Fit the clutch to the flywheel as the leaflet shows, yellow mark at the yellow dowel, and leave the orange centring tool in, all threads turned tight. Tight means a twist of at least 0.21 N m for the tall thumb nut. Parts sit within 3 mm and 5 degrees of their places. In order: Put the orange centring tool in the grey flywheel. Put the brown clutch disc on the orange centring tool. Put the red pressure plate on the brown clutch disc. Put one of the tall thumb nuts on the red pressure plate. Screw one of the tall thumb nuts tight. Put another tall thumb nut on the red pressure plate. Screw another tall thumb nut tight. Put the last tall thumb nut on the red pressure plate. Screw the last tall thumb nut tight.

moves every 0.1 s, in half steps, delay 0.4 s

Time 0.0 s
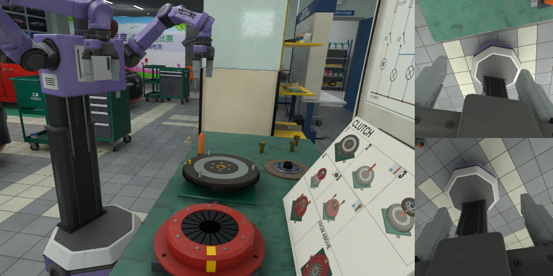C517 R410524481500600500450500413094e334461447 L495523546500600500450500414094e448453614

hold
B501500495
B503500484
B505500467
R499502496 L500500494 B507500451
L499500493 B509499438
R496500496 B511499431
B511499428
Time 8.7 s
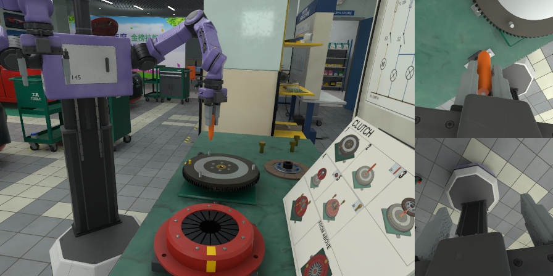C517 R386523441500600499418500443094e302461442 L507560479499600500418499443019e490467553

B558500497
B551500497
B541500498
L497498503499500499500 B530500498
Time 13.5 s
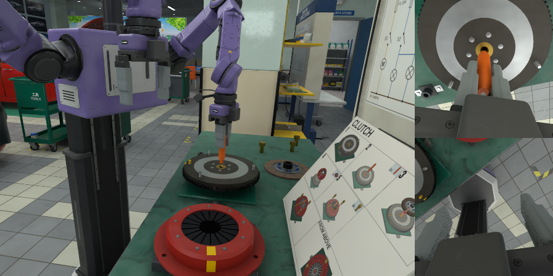C517 R467524392500600500443500418094e388461365 L513566443500600501442500419019e514455505

L501504499499500499500
L503508497
L501512499
L501514499499500499500
L500516500e509510497
L500516500e509510497
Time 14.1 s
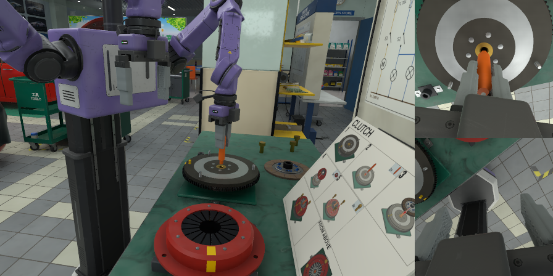C517 R467524392500600500443500418094e388461365 L514566443500600500442500419019e514455505

L500516500e509510494
L500516500e504508493
L501516499e503506492
L501516499e503506492
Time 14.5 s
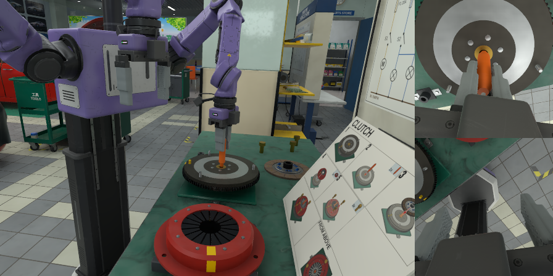C517 R467524392500600500443500418094e388461365 L514569442501600500442500419019e514456504

L501516499e503506492
Le501504493
hold
hold
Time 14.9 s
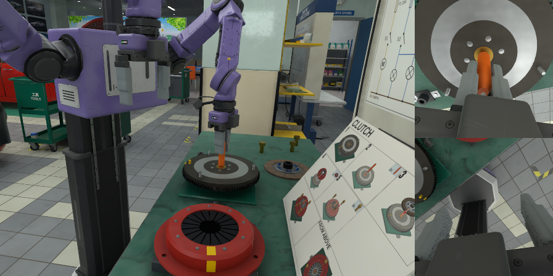C517 R467524392500600500443500418094e388461365 L513571443501600500442500419019e515457503

L503504500500500500519
hold
hold
L500500500
L499496501
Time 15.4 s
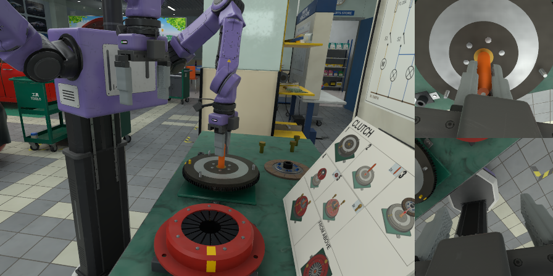C517 R467524392500600500443500418094e388461365 L513573443500600500442500419019e516458502

L499480501
L501458501499500499521
L518434507
L538418519
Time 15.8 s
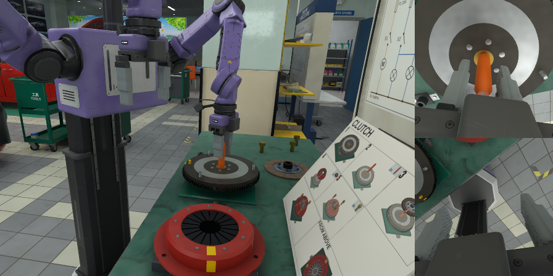C517 R467524392500600500443500418094e388461365 L514573442500600500442500419038e516458502

L570432535
L598458549e526510581
L618486558501500501500
L628502562
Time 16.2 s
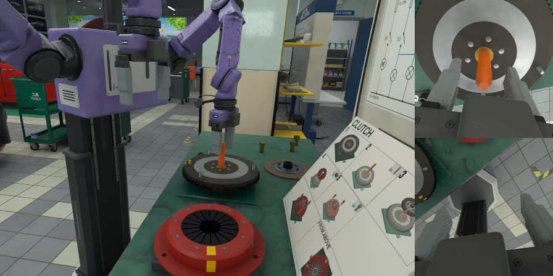C517 R467524392500600500443500418094e388461365 L514568443501600499442500419059e515456504

L631510565
L629514564e533542554
L628520565e533548548
L628528565
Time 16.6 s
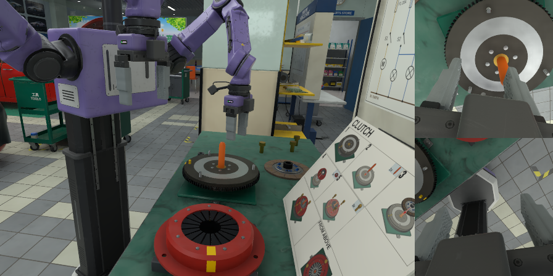C517 R467524392500600500443500418094e388461365 L527560449501600499441500419059e518455517

L627538564
L624550561
L614564556500500500500
L603578551e535572502
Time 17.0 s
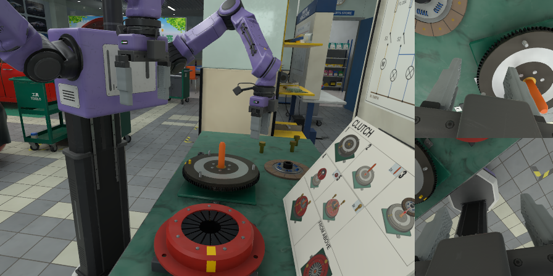C517 R467524392500600500443500418094e388461365 L547561458500600499441499419059e523462526

L579586540
L556588529
L532576516
L517558506
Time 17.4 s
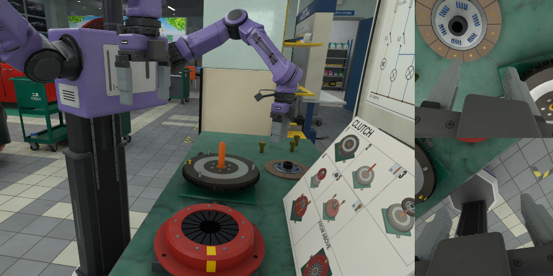C517 R467524392500600500443500418094e388461365 L566568468500600499441499419059e528470529

L507536501
hold
hold
hold
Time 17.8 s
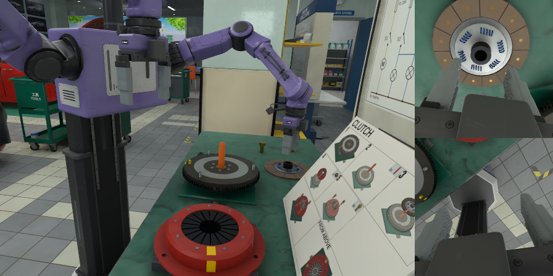C517 R467524392500600500443500418094e388461365 L577581474499600500442499419059e533480528

hold
L497514500
L496526501
L494538503
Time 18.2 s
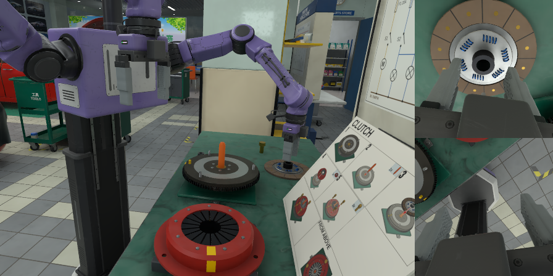C517 R467524392500600500443500418094e388460365 L578586474500600500441500419059e533483526

L496538501501500499500
L497534500
L500524500
L500514500500500500500
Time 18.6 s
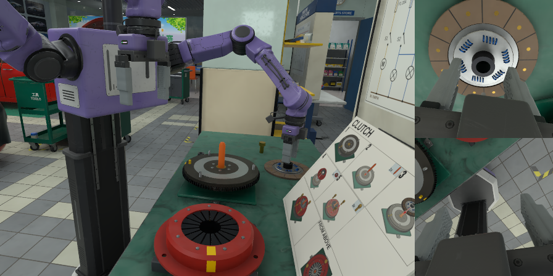C517 R467524392500600500443500418094e388460365 L578588474500600500441500419059e534484526

hold
L500502500
hold
L500500500500500500460
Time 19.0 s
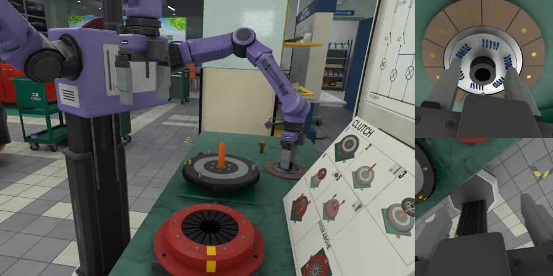C517 R467524392500600500443500418094e388460365 L577593474500600500441500419059e534486524

L500500500500500500460
L500500500500500500460
hold
hold
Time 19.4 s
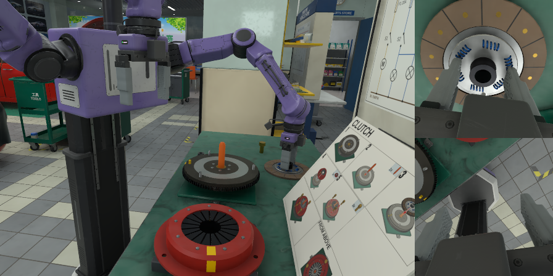C517 R467524392500600500443500418094e388460365 L577594474500600500441500419056e534487524

hold
L500476500e497490511
L499450499e493476521
L496410496
L486378491
L472356486
L455352480e466422534
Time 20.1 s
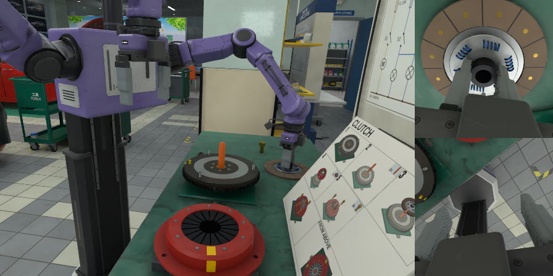C517 R467524392500600500443500418094e388461365 L577593474500600500441500419033e534487524

L437362470
L420378461
L400400452
L383422444
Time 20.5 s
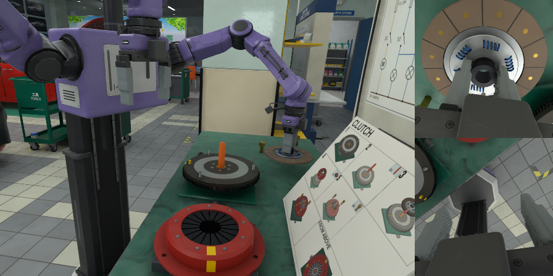C517 R467524392500600500443500418094e388461365 L575576473500600500442500419033e532478528

L372446438e465444478
L366466435e468452470
L362480433e471458459
L362490433
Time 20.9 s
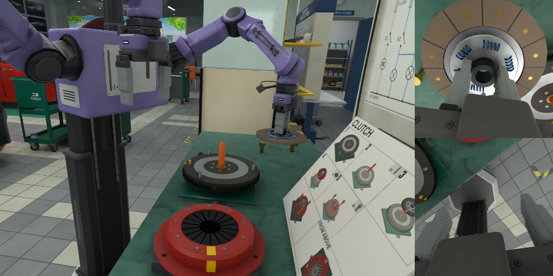C517 R467524392500600500443499418094e388461365 L563558467500600500442500419033e526467532

L362494433
L365498436
L376500442e468474436
L392504449e474482442
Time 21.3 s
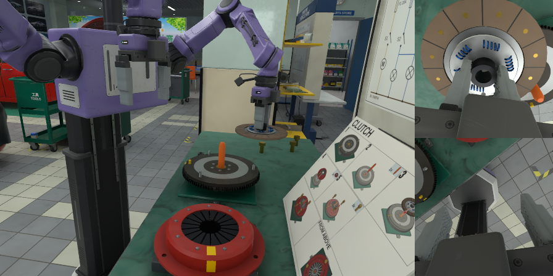C517 R467524392500600500443500418094e388461365 L543554457500600500442500419033e520458527

L416506462e479490453
L441508474
L465506487
L482500493
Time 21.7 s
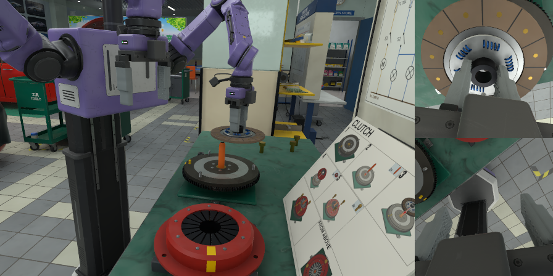C517 R467524392500600500443500418094e388460365 L523554447500600500442501419033e515452517

hold
hold
hold
L500496500
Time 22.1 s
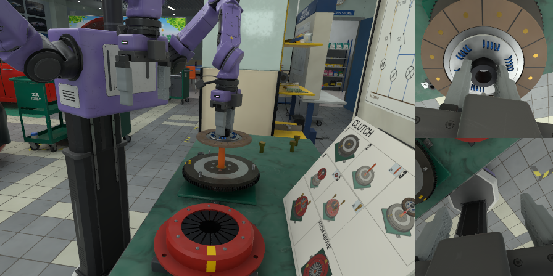C517 R467524392500600500443500418094e388461365 L514556443500600500441500419033e512451511

L500500500
L499504501
L499508501
L499510501
L499510501
L499510501
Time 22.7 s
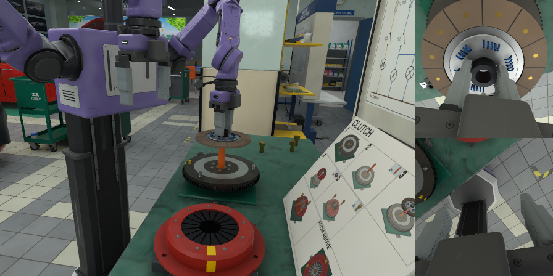C517 R467524392500600500443500418094e388461365 L514556443500600500441500419033e512451510

L499510501
L499510501
L500510500
L499510499
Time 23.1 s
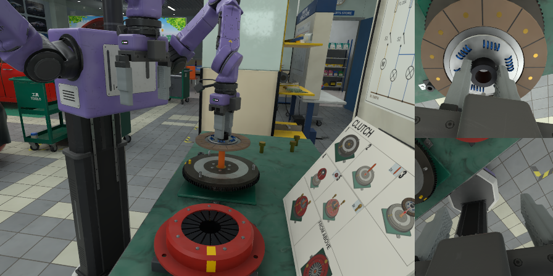C517 R467524392500600500443500418094e388461365 L514558443500600500441500419033e513452509

L500510500
L499510501
L499510501
L499510501
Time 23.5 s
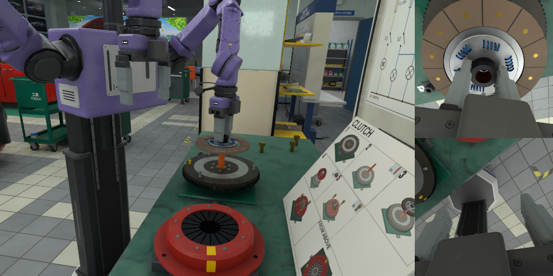C517 R467524392500600500443500418094e388461365 L514561443500600500441500419033e513452508

L499510501
L500510500
L500510500
L499510499
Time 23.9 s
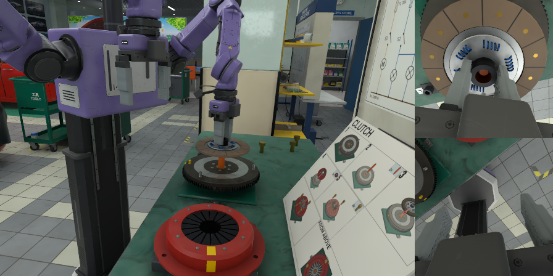C517 R467524392500600500443500418094e388461365 L514563443500600500441500419033e513453507

L497510500
L497510500
L499510501
L499510501
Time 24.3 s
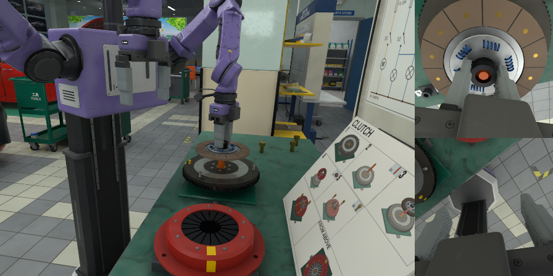C517 R467524392500600500443500418094e388461365 L514565443500600500441500419033e514454505

L500510500
L499510501e510512496
L499510501e510512496
L499510501e507510496
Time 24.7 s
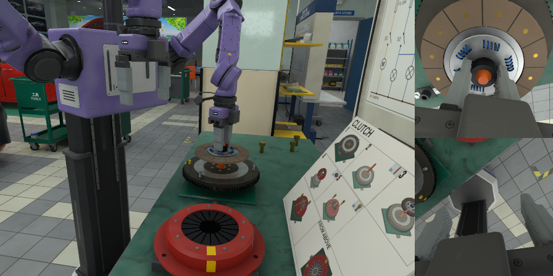C517 R467524392500600500443500418094e388461365 L514568443500600500441500419033e514455504

L500510500e503508494
L499510501e501508493
L499510501e500506492
L499510501
